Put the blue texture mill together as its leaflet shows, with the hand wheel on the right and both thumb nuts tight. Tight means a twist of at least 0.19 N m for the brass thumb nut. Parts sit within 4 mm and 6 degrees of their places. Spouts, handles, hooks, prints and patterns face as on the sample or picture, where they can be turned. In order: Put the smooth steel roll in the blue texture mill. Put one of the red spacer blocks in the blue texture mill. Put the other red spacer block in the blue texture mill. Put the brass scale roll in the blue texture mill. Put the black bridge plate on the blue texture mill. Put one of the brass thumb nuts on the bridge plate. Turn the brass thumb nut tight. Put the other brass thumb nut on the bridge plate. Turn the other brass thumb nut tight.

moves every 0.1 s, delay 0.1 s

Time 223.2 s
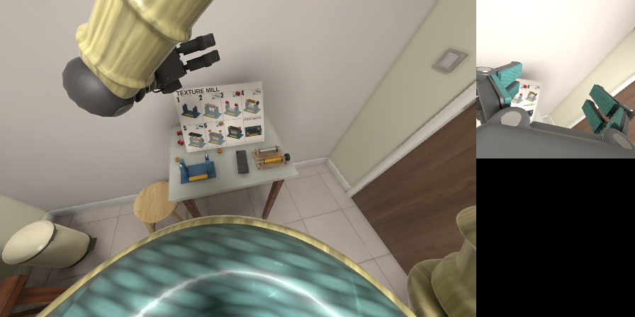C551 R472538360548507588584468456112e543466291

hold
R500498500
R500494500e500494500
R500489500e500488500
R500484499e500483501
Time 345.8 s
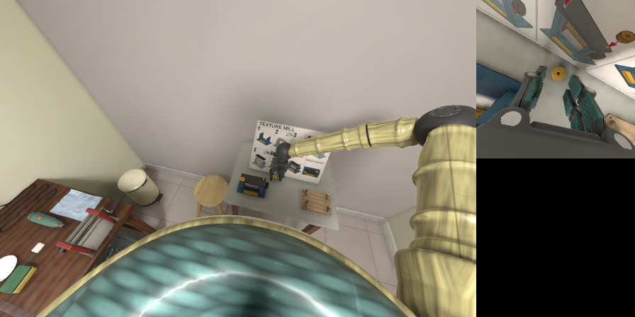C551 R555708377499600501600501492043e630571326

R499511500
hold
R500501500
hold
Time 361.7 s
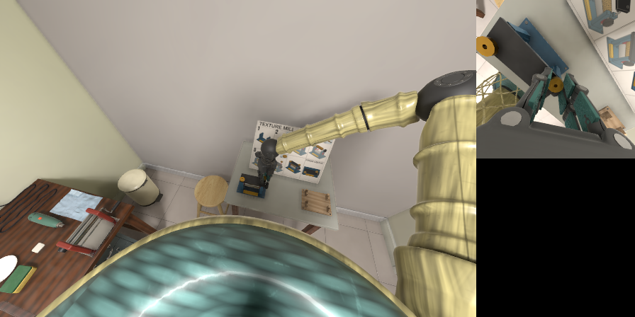C551 R533687363500600500599500511023e620552330

R499500500500550500500
R499500500500551500500e506506498
R499500500501551500500
R499500500500550500500
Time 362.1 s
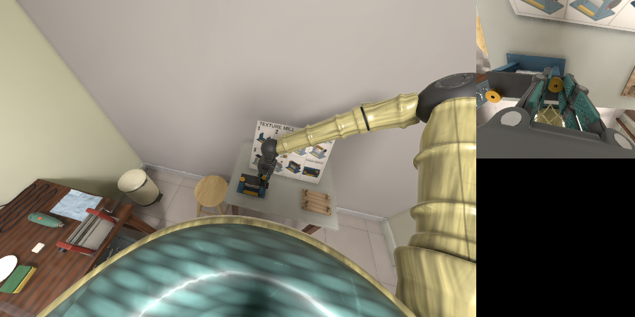C551 R533687363500600500580500439023e622554330

R499500500500548500500
R499500500500544500500
R499500500500536500511
R499500500500519500500
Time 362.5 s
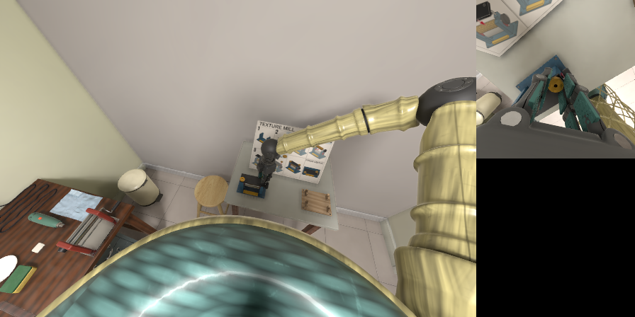C551 R533687363500600500523500403023e622555329

R499500500500502500500
R500500500500489500500
R500500500500478500500
R500500499500465500500
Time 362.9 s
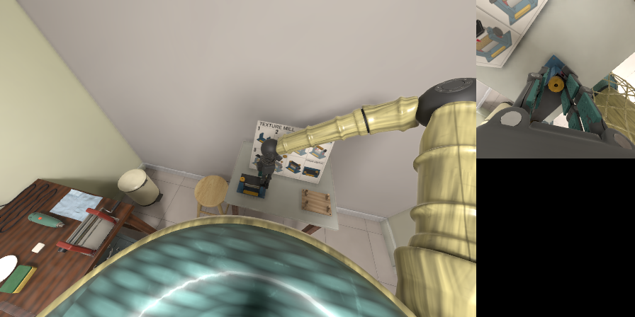C551 R533687363500600500525500403035e622555329

R500500499500455500500
R500500500500451500500
R500500500500450500500
R500499500500450500500
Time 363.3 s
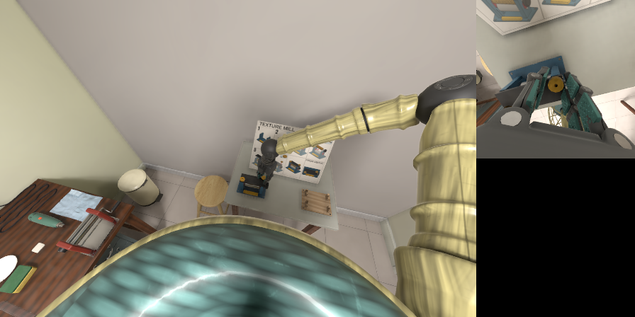C551 R533687363500600500580500439035e621553330

R500499500500450500500
R500499500500449500500e499498500
R500500500500449500500
R500500500500450500500
